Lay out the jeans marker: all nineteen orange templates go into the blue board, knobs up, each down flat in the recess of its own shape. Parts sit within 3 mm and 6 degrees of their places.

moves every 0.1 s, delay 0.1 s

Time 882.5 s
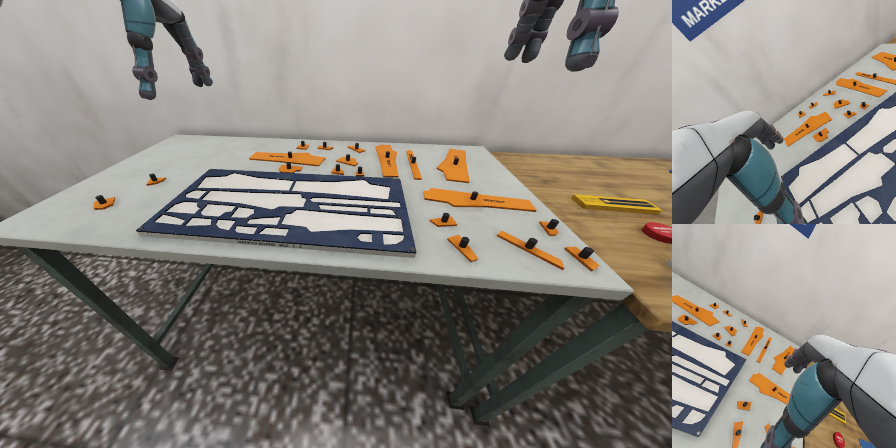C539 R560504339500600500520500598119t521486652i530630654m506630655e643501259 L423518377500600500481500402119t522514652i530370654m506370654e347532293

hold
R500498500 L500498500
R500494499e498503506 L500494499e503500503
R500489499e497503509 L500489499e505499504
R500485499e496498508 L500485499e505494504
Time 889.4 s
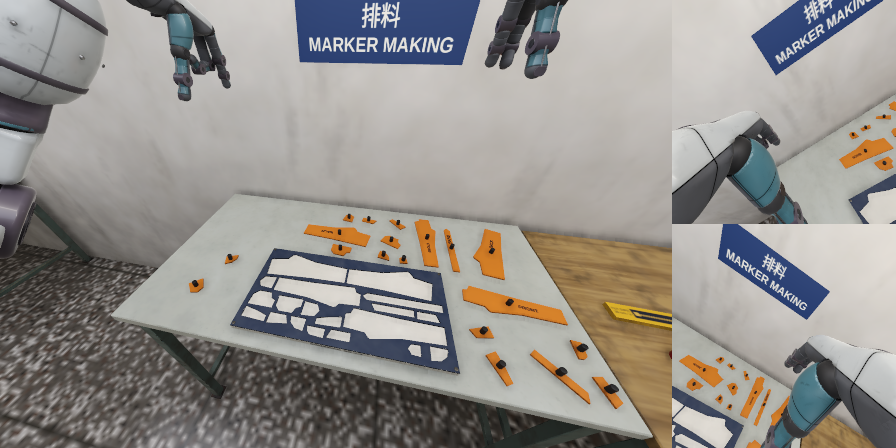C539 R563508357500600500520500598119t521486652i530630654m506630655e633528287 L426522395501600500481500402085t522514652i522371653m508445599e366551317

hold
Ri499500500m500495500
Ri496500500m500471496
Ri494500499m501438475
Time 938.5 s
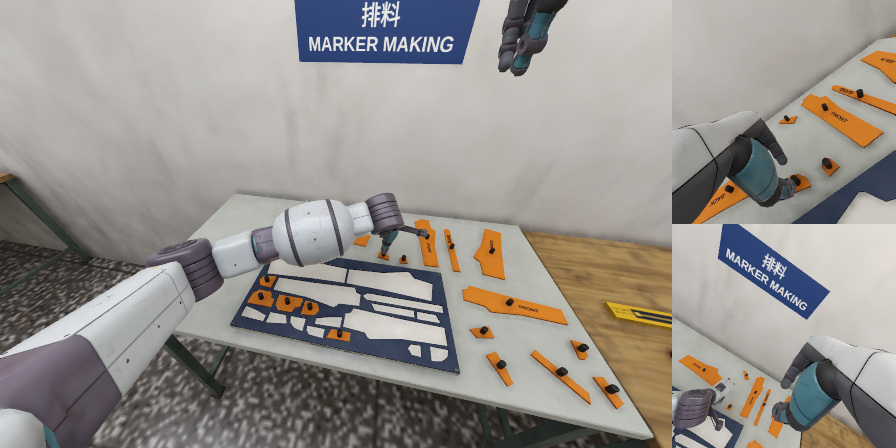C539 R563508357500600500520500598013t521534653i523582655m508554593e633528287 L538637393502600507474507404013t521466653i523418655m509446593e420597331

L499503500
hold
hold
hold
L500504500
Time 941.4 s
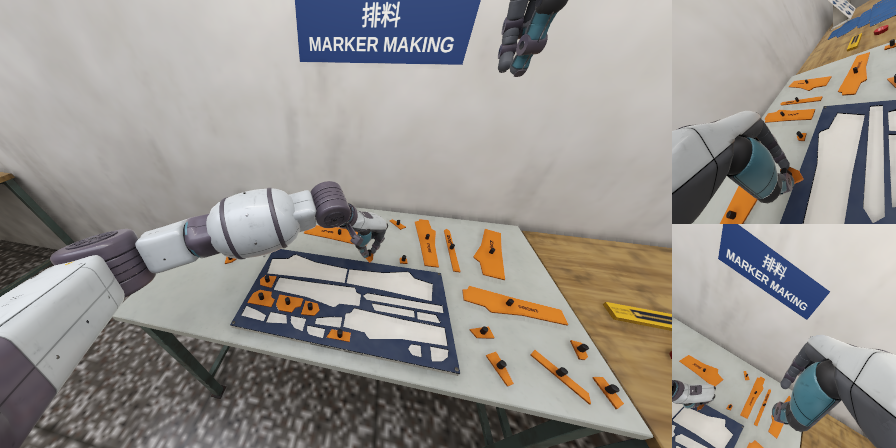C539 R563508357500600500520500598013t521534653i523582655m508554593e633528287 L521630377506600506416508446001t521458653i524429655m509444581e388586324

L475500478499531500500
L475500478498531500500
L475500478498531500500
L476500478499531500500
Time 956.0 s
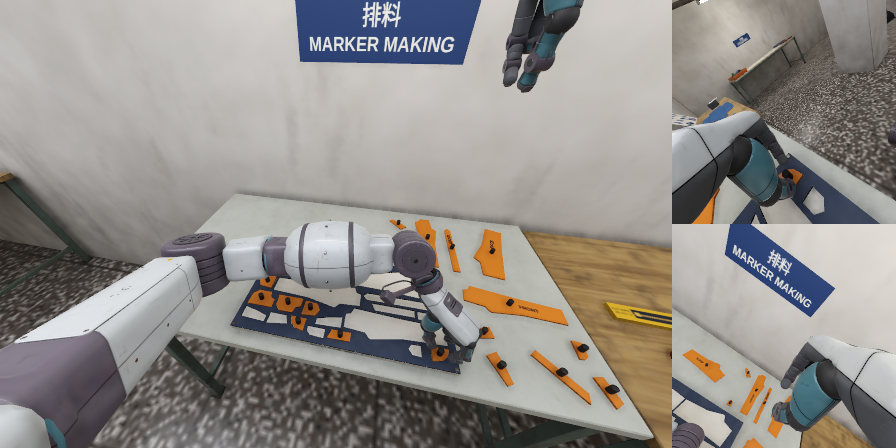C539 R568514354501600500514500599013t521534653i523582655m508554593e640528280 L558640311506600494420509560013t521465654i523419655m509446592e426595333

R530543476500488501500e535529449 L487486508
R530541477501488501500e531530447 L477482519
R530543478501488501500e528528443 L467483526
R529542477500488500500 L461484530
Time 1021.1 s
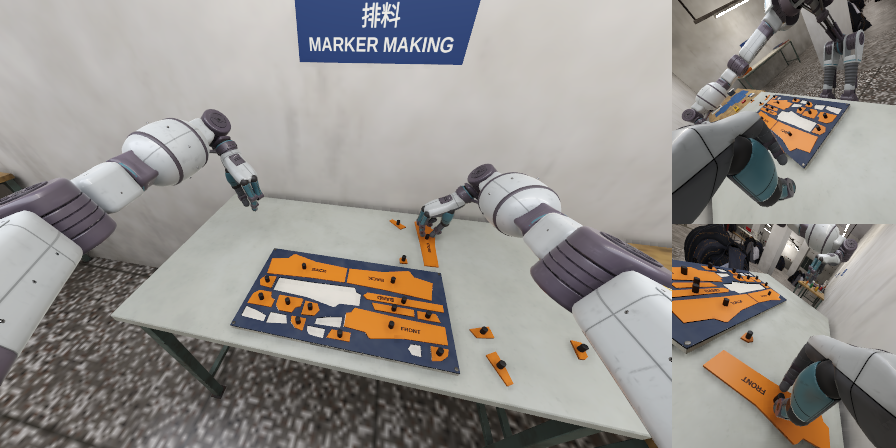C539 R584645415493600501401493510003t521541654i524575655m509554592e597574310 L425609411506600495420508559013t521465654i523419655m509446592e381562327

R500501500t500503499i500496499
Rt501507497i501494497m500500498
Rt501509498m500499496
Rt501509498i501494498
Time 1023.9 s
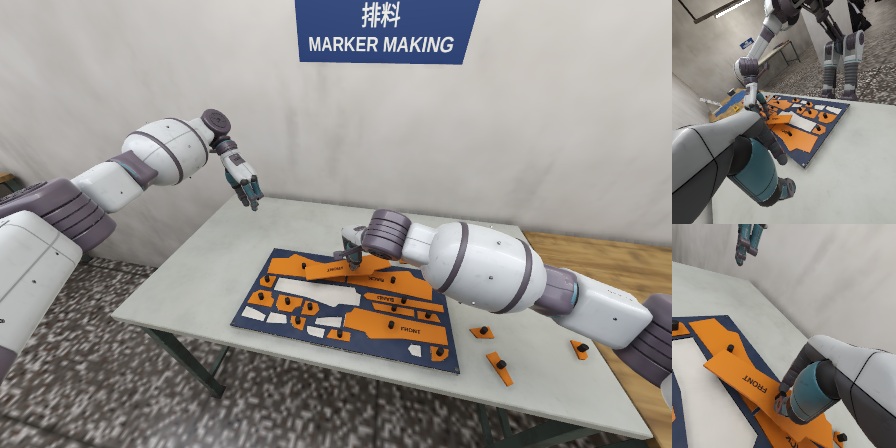C539 R507632367498600507480493598000t521543653i524572655m509555582e619588290 L425609411506600495420508559013t521465654i523419655m509446592e381562327

R456500474500520499500e445520526
R464501479500516499500e451516520
R478506486499511499500e467511512
R489509494499506499500
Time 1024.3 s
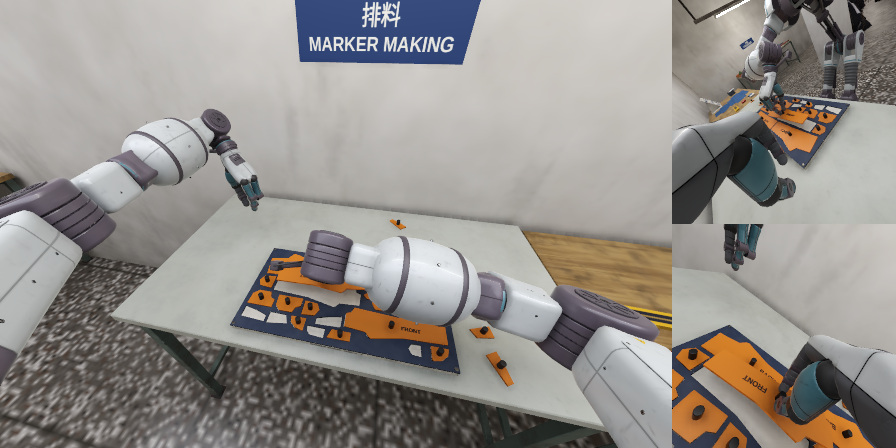C539 R489632356500600508509492599000t521543653i524572655m509555582e598597300 L425609411506600495420508559013t521465654i523419655m509446592e381562327

R497516498
R499519499500500499500
R500516500
R500509501
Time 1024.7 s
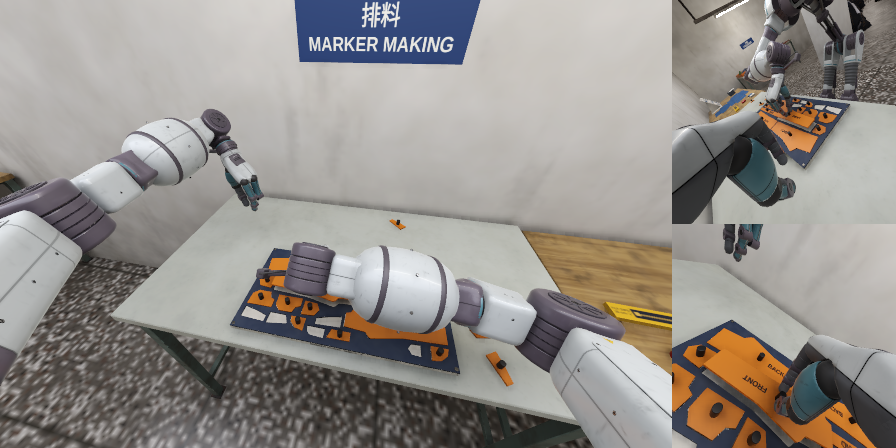C539 R485638354501600507515492599000t521543653i524572655m509555582e593601300 L425608411506600495420508559013t521465654i523419655m509446592e381562327

hold
hold
R500500499
R500501499499500501500
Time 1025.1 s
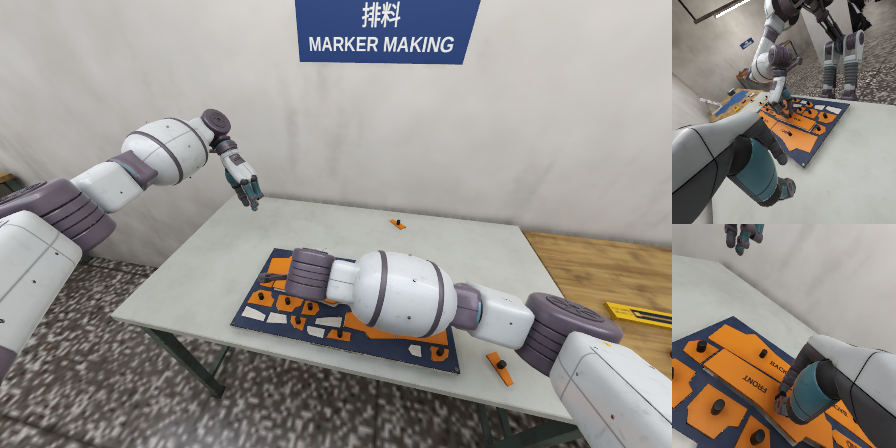C539 R486640355502600508515492599000t521543653i524572655m509555582e593602299 L425608411506600495420508559013t521465654i523419655m509446592e381562327

R501503500498501501500
R501504500
R500504500
R500504500
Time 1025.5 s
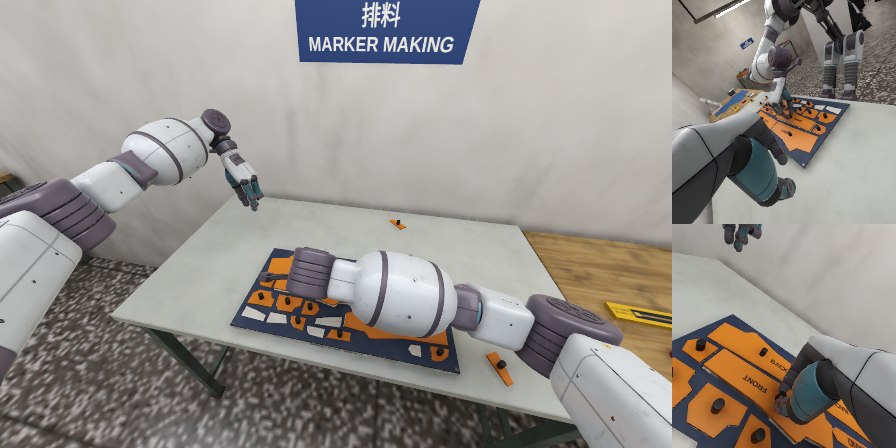C539 R486641355501600506515494599000t521543653i524572655m509555582e593603299 L425608411506600495419508559013t521465654i523419655m509446592e381562327

R500503500
R500503500
R500502500
hold
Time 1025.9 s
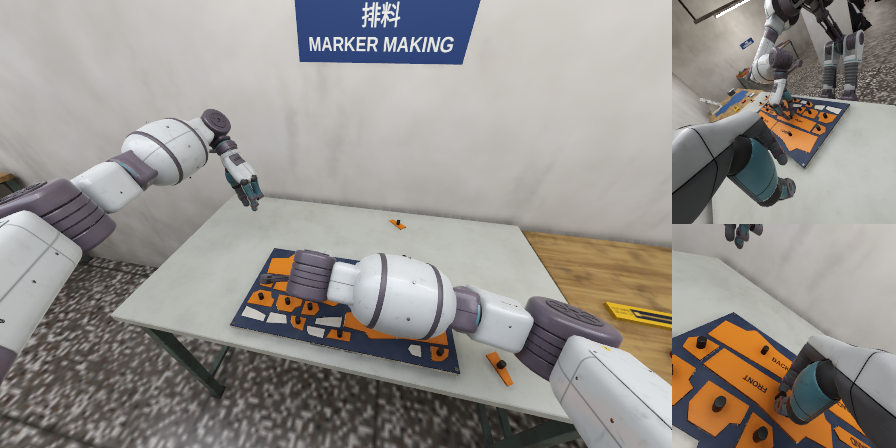C539 R486643355501600506515494599000t521543653i524572655m509555582e593603298 L425608411506600495420508559013t521465654i523419655m509446592e381562327

hold
Rt501504499i501496499
Rt500500501i500499500
R500500500t500499500i500501500
hold
Rt500499499i500501499
Ri500501500
Rt500495500i499506500m500500501
Rt501492500i499509500m500499505
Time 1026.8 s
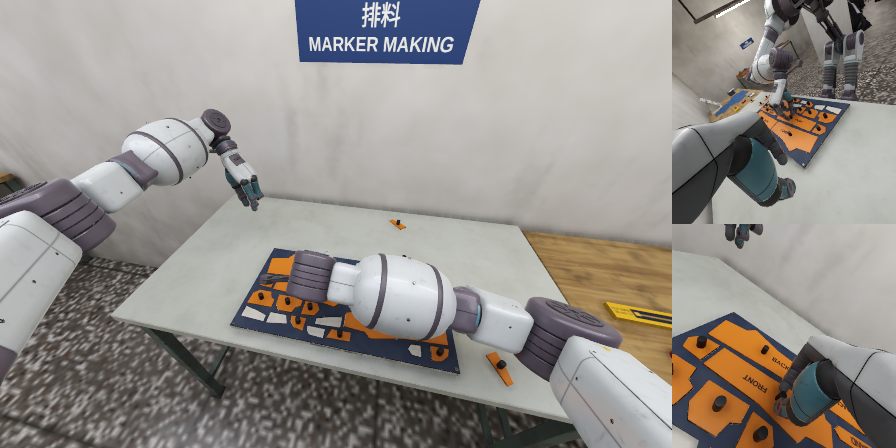C539 R486643354501600506515494599003t521540653i524574655m509555582e593603298 L425609411506600495420508559013t521465654i523419655m509446592e381562327

Rt500494500i499507500m500499506
Rt500498500m500501505
Rm499502505
R500497500m499500503e502495502
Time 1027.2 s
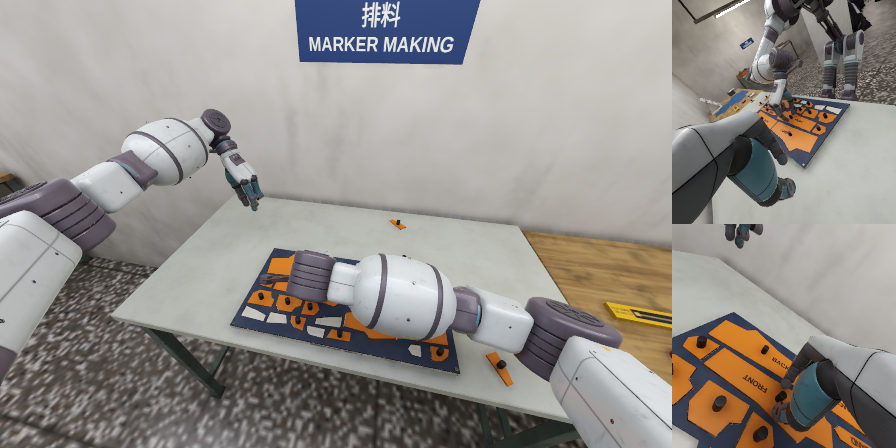C539 R486643354501600506515494599013t521534653i523582655m509554587e593603298 L425608411506600495420508559013t521465654i523419655m509446592e381562327

R501492501m500500503
R507482504500498500500m500500502
R516475507500496500500m500500502
R529475514500493500500e532479494
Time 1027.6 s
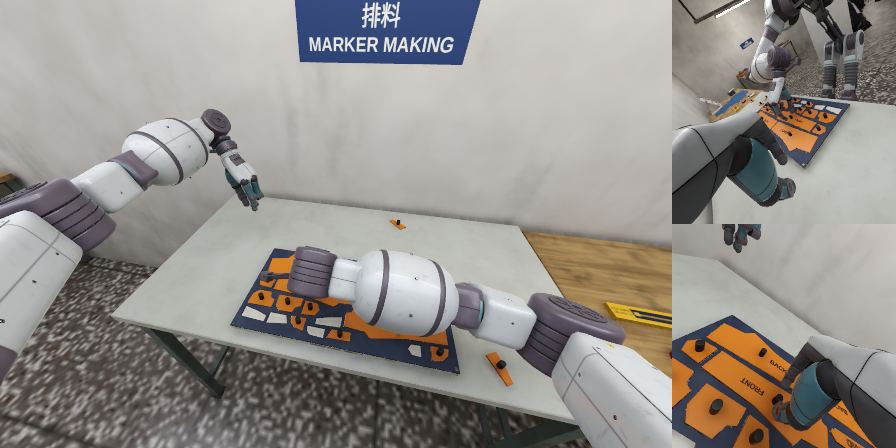C539 R487639355501600506514494599013t521535653i523582655m509555591e595601299 L425609411506600495420508559013t521465654i523419655m509446592e381562327

R541485519500491500500i500499500e543478486
R548493522500489501500m500500501e549481478
R551498523500488501500e548483474
R552500524500488500500e545483473
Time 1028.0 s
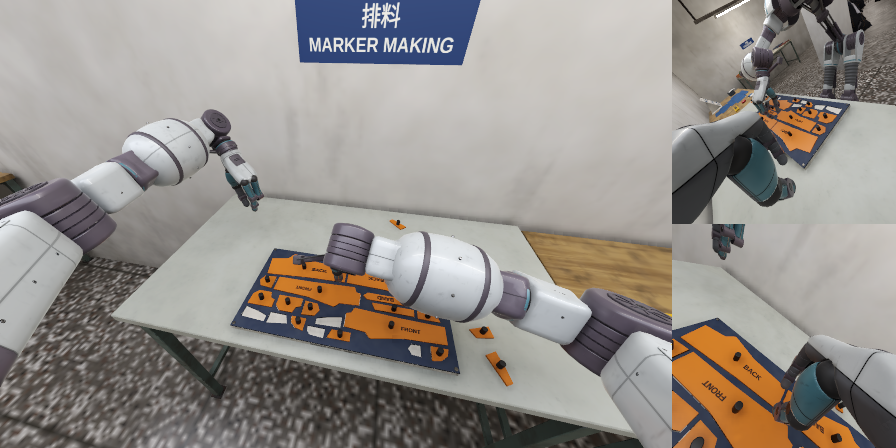C539 R500632362501600506504494600013t521535653i523582655m508554592e611593294 L425609411506600495419508559013t521465654i523419655m509446592e381562327

R552500525501488500500e540483473
R552500525501488501500e537483473
R551500525500488501500e533483474
R552501524500488500500e528483477
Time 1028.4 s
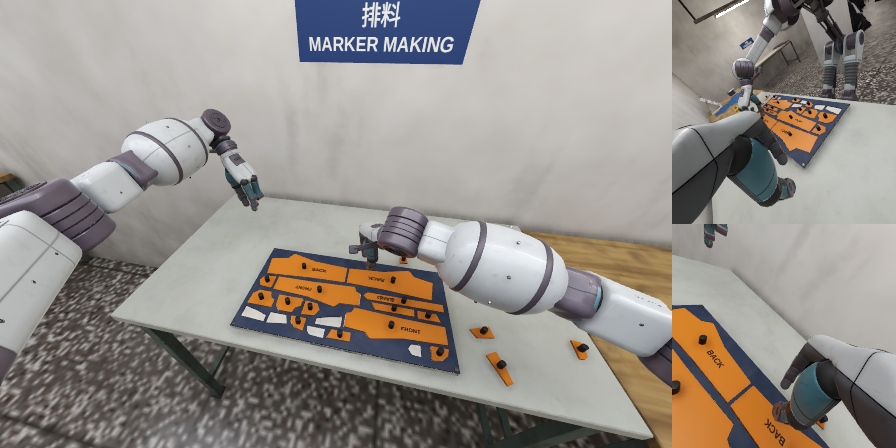C539 R524631373499600507484493598013t521535653i523581655m508555593e628585283 L425608411506600495419508559013t521465654i523419655m509446592e381562327

R552501525501488500500e524483479
R548504523501489501500e519487482
R543506521501490501500e514490486
R533512515500493501500
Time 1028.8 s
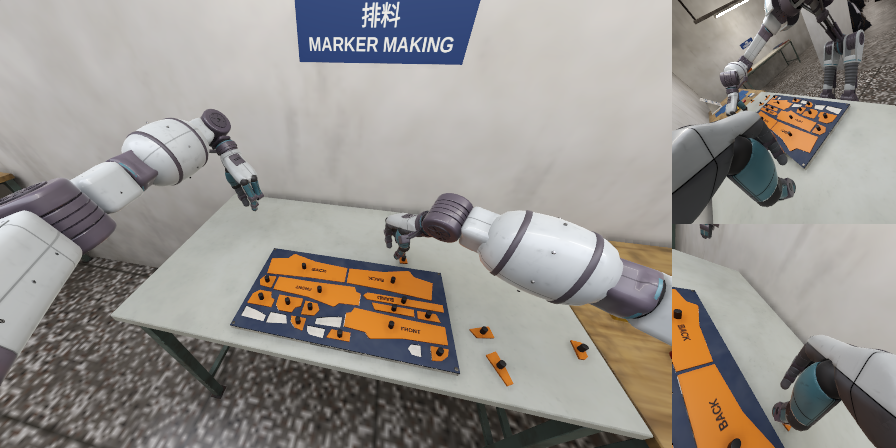C539 R546632384498600507466493594013t521535653i523581655m508555593e638578275 L425608411506600495419508559013t521465654i523419655m509446592e381562327

R521516510500496500500
R509516504500498500500
R502511501
R500505500
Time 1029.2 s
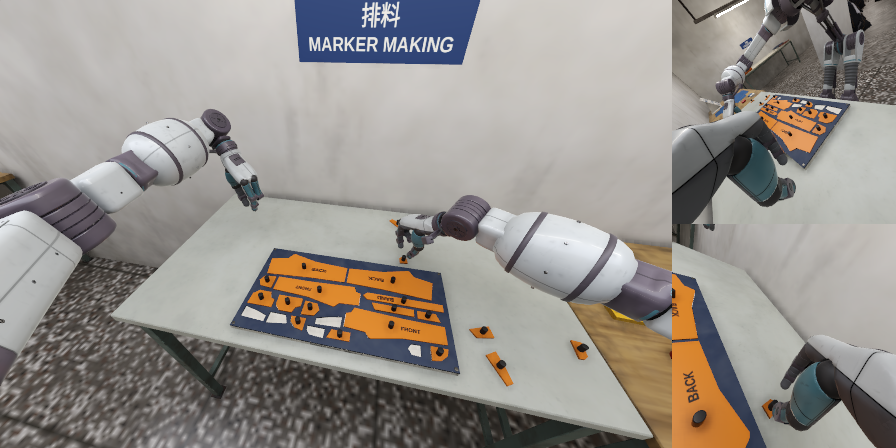C539 R555638388497600507459493591013t521535653i523581655m508555593e640578272 L425609411506600495419508559013t521465654i523419655m509446592e381562327

hold
hold
R500504500
R500508500t500503500i500496500
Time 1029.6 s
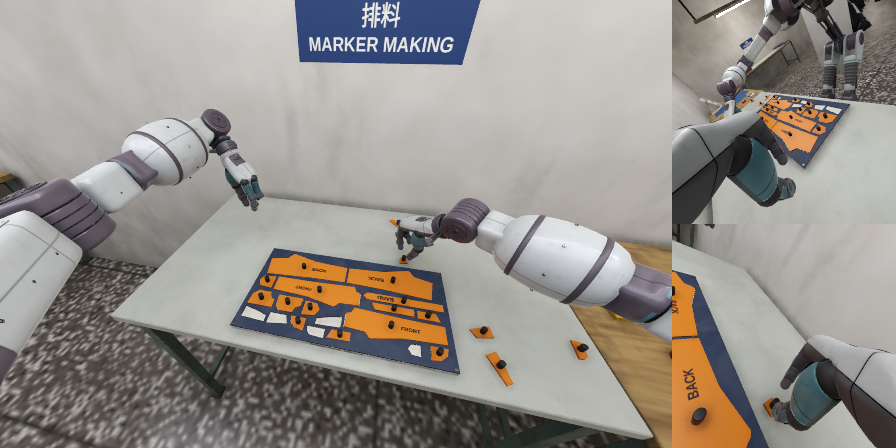C539 R556639388497600507459492591013t521535653i523581655m508555593e640578272 L425609411506600495420508559013t521465654i523419655m509446592e381562327

R500511500t500506500i501493500
R500512500i501493500
R500511500t500505500i501493500
R500508500501500500500t500505500i501493500
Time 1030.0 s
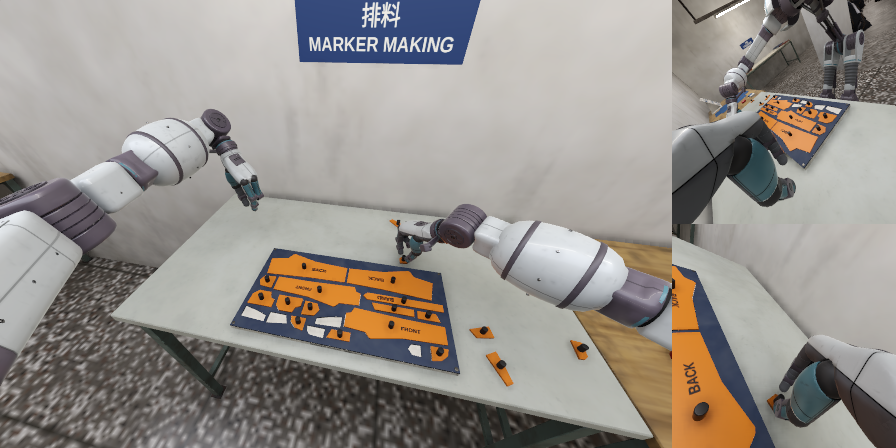C539 R556644388497600507459493591004t521540654i524575655m508555593e640580272 L425609411506600495420508559013t521465654i523419655m509446592e381562327

Rt500505500i501493500
Rt500502499i500496499
Rt501505498i501493497m500500497
Rt501506498m500499496
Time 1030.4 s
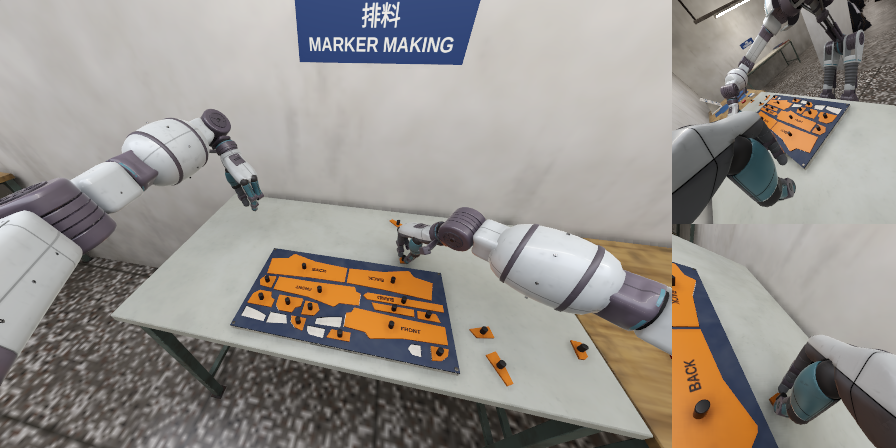C539 R556645388497600508459492591001t521541654i524571656m508555593e640582271 L425609411506600495420508559013t521465654i523419655m509446592e381562327

Rt501509498i501492498
Rm500500496
R500499500m500500496
R500495499
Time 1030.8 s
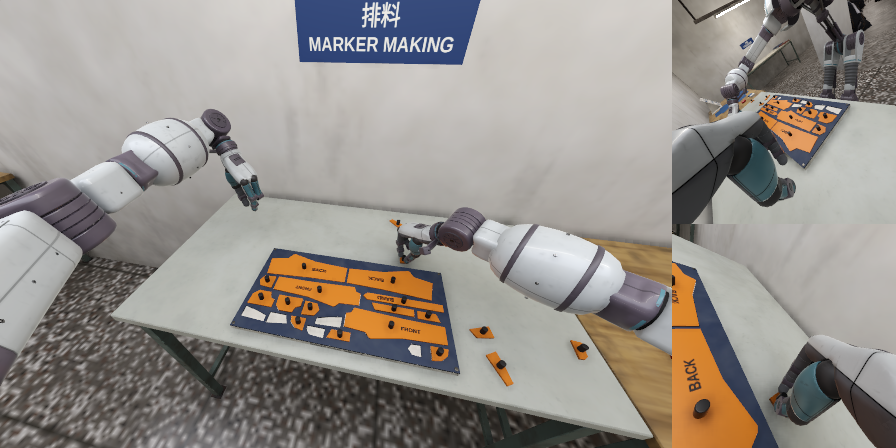C539 R556646388497600508459492591000t521542653i524571656m509554588e640582271 L425609411506600495420508559013t521465654i523419655m509446592e381562327

R500489497500498500500m500500496
R499478489500493500500e509484496
R497471478499487500500m500500496
R496475464499480500500
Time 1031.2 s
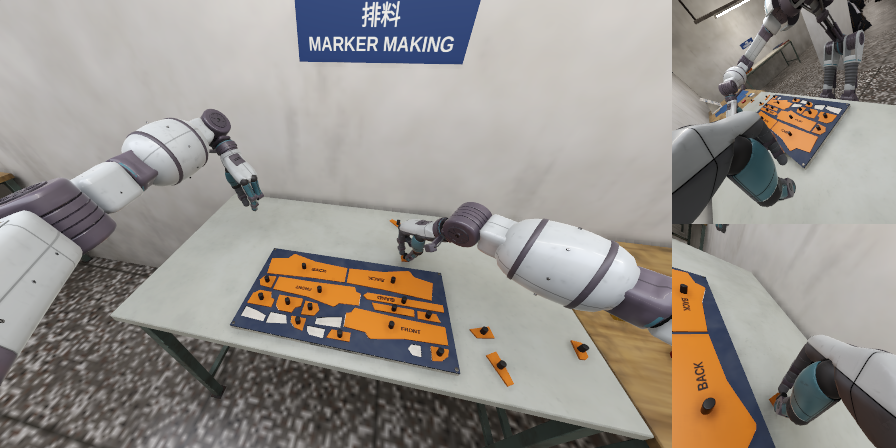C539 R555639385497600508453492588000t521542654i524571656m509554583e641578270 L425609411506600495420508559013t521465654i523419655m509446592e381562327

R493486452499474500500m500501498
R493495446499470500500
R493499445499469500500e513493479
R493501445498468501500e511495481
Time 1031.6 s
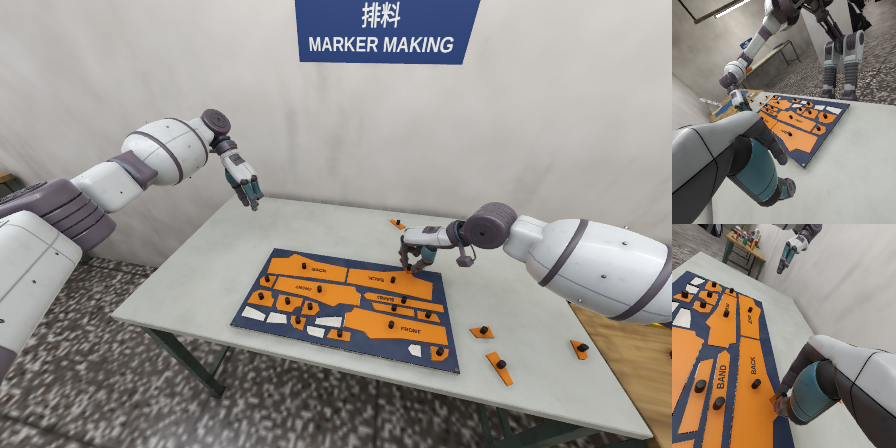C539 R552633365496600506423493564000t521542654i524571656m509555581e649573262 L425608411506600495420508559013t521465654i523419655m509446592e381562327

R492500445498468501500e508498485
R491501445498468500500
R492501445498469500500
R492500444497469500500
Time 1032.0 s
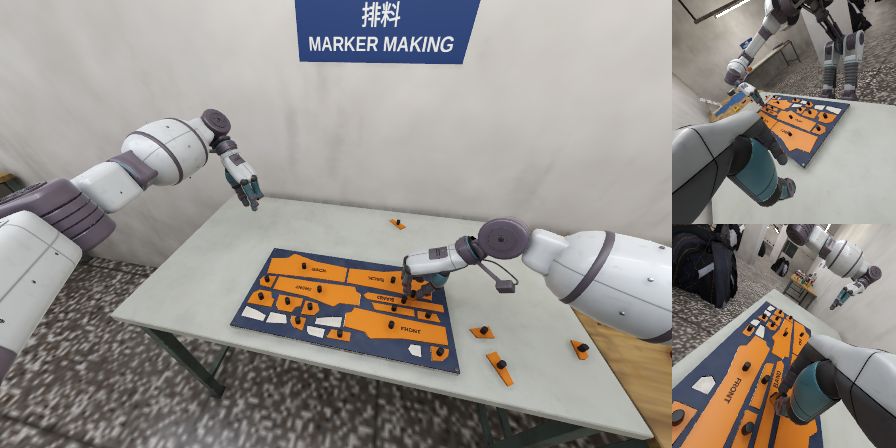C539 R549633341494600503403494523001t521542654i524571656m509555581e653571254 L425608411506600495420508559013t521465654i523419655m509446592e381562327

R492500445497469500500e502499496
R493500451498471500500
R494501459498476499500
R495504472498484499500
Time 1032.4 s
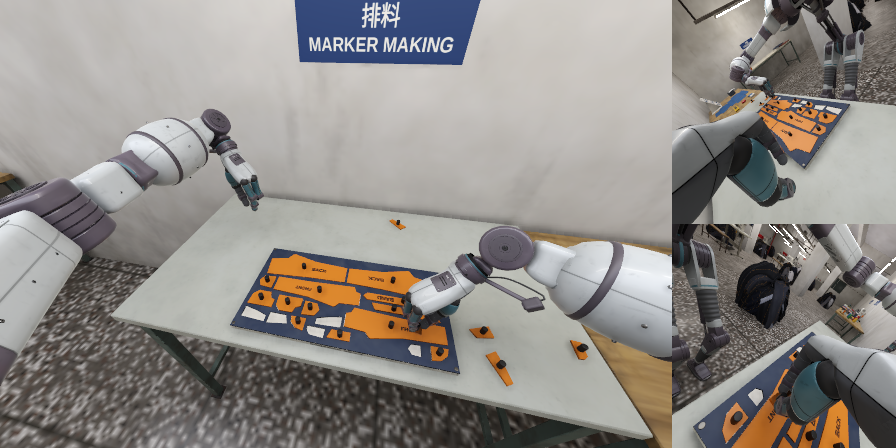C539 R547633322494600500401494485001t521542654i524571656m509555581e654572251 L425608411506600495420508559013t521465654i523419655m509446592e381562327

R497508485498491500500
R499514494
R500518498499499500500
R500515500
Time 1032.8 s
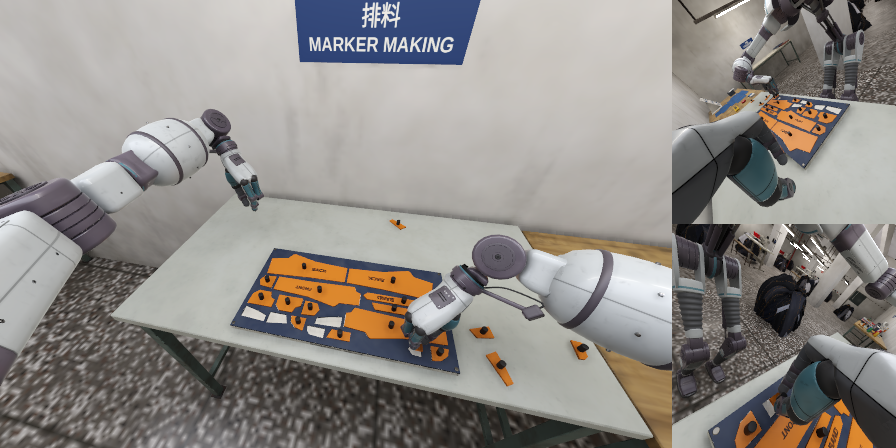C539 R545638314495600497405494470001t521542654i524571656m509555581e653574252 L425609411506600495420508559013t521465654i523419655m509446592e381562327

R500509500
R500504500
hold
hold
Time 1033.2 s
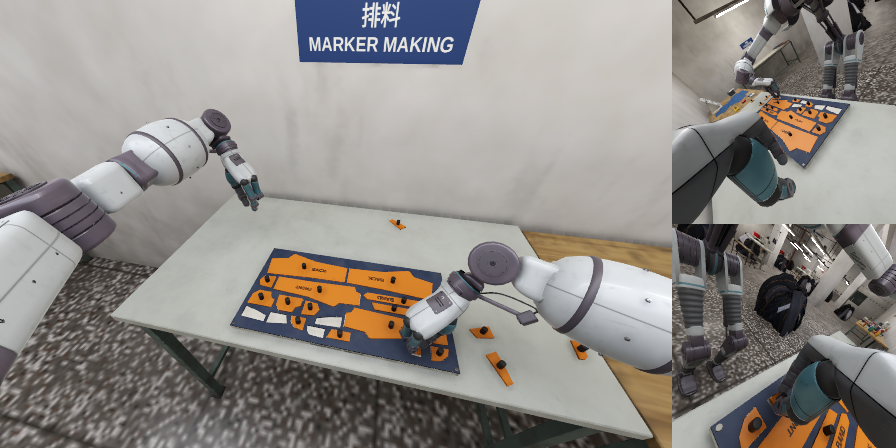C539 R545641314495600497405494470001t521542654i524571656m509555581e653576252 L425609411506600495420508559013t521465654i523419655m509446592e381562327

R501500500499500500500
R501500500498500500500
R501501500498500500500
R500502500
R500503500
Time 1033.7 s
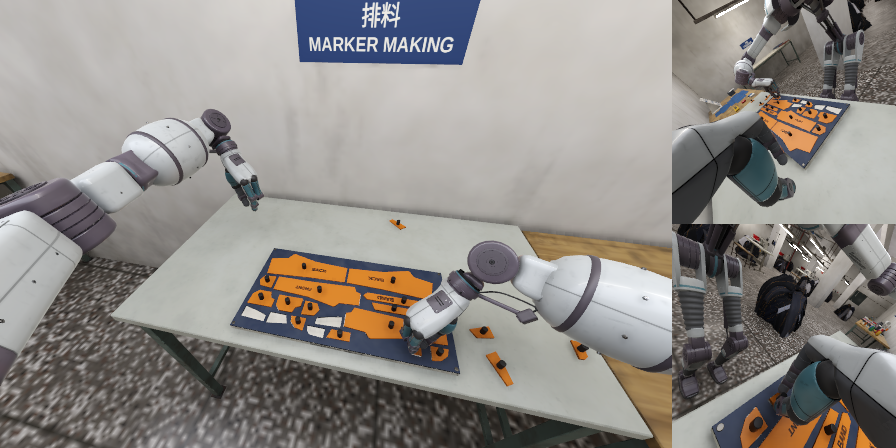C539 R546641313495600495405493470001t521542654i524571656m509555581e652576252 L425609411506600495419508559013t521465654i523419655m509446592e381562327

R500503500
R500503500
R500503500
hold
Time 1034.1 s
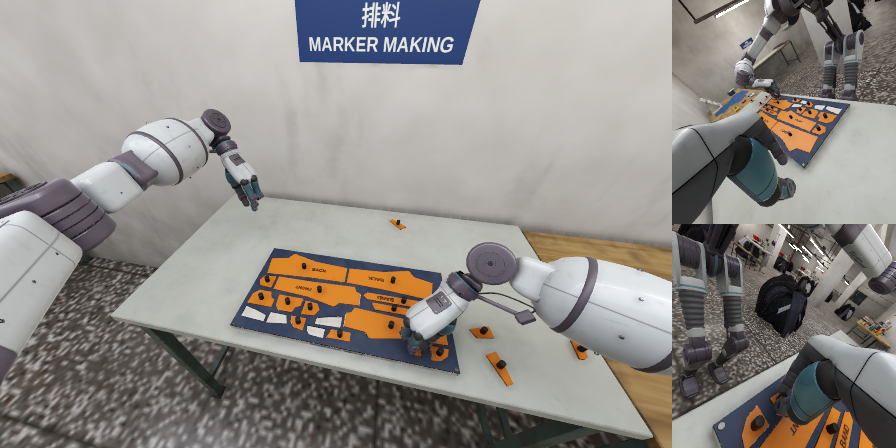C539 R546643313495600495405493470000t521542654i524571656m509555581e652577252 L425609411506600495420508559013t521465654i523419655m509446592e381562327

hold
R500501500t501504499i501496499
Rt501500500i500499500
Rt500499500i500501500
hold
Rt500499500i500501500
Rt500499500i500501500
Rt500495499i499505499m500500501
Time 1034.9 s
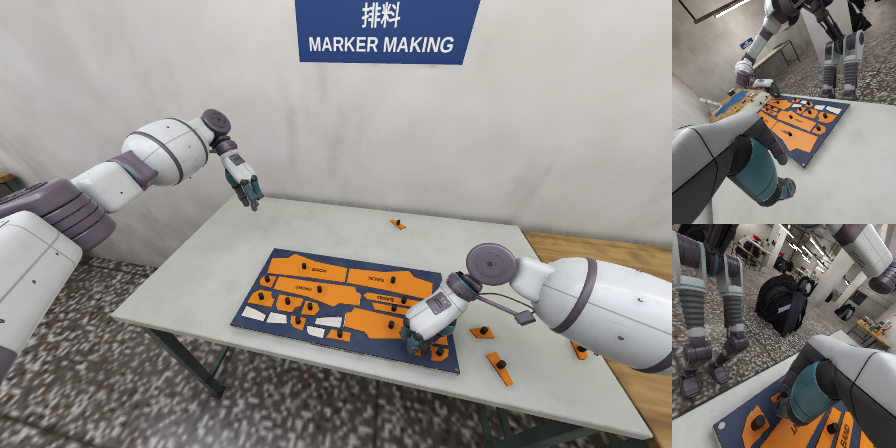C539 R546643313495600495405493470003t521540654i524572656m509555581e652577252 L425609411506600495420508559013t521465654i523419655m509446592e381562327

Rt500493500i499510499m500501504
Rt501493500m500501505
Rt500497500i499506500m500501505
R500499500m500497506e500496502
